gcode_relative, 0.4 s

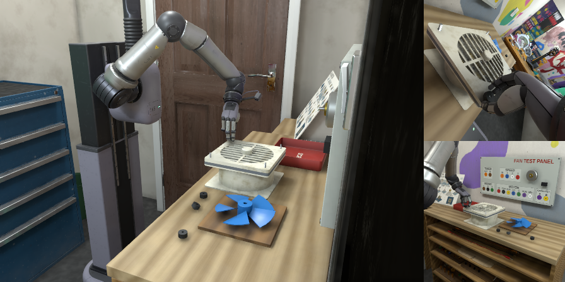R 433 -4 111, 0 0 -100, 15 -99 0, 26, tips 13 20 104, 20 59 105, 6 59 105, -8 34 55. Base. Camera 803 -1007 463, -38 86 -33, 91 41 0

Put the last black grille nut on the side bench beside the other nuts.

G91 G1 X0.0 Y0.2 Z0.1 A0.0 B0.0 C3.1 S13.7
M100 (thumb) 0.2 6.6 0.0
M100 (index) -0.7 -7.7 0.1
M100 (middle) 0.0 -8.3 0.1
